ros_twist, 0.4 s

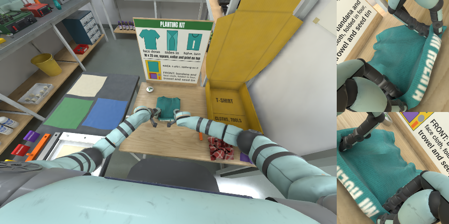R 472 6 800, 7 2 -100, 96 26 7, 2, tips 14 28 105, 18 43 106, 4 42 106. L 467 126 799, 6 -3 -100, -90 43 -7, 3, tips 13 -31 105, 17 -45 106, 3 -47 105. Base. Head 7 55. Camera 75 9 1480, 54 7 -84, 12 -99 0

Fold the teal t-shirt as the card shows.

right_twist: {linear: {x: 0.002, y: 0.001, z: 0.016}, angular: {x: 0.00, y: 0.00, z: 0.00}}
right_gripper: {position: 0.000}
right_thumb: {thumb_x: 0.000, thumb_y: 0.000, thumb_z: 0.000}
right_index: {index_x: 0.000, index_y: 0.000, index_z: 0.000}
right_middle: {middle_x: 0.000, middle_y: 0.000, middle_z: 0.000}
left_twist: {linear: {x: 0.004, y: 0.000, z: 0.018}, angular: {x: 0.00, y: 0.00, z: 0.00}}
left_gripper: {position: 0.000}
left_thumb: {thumb_x: 0.000, thumb_y: 0.000, thumb_z: 0.000}
left_index: {index_x: 0.001, index_y: 0.003, index_z: 0.000}
left_middle: {middle_x: 0.000, middle_y: 0.000, middle_z: 0.000}
cmd_vel: {linear: {x: 0.000, y: 0.000}, angular: {z: 0.000}}
head: {pan: 0.00, tilt: 0.00}
